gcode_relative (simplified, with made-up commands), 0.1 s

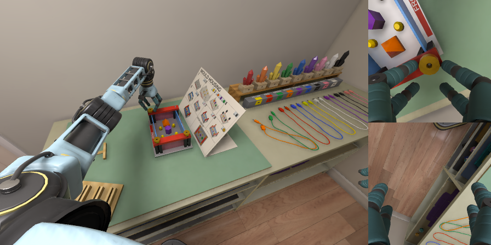R 431 -339 274, 0 0 -100, 24 97 0, 112, tips 19 -66 131, 19 66 131, -19 66 131, -19 -66 131. L 585 460 117, 0 0 -100, -26 97 0, 31, tips 19 24 131, 19 -24 131, -19 -23 131, -19 23 131. Base. Head 27 45. Camera 127 37 602, 63 32 -71, 45 -89 0

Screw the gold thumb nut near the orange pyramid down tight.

T2 G91 G1 X0.0 Y0.0 Z0.0 A0.0 B0.0 C0.0 S31.3
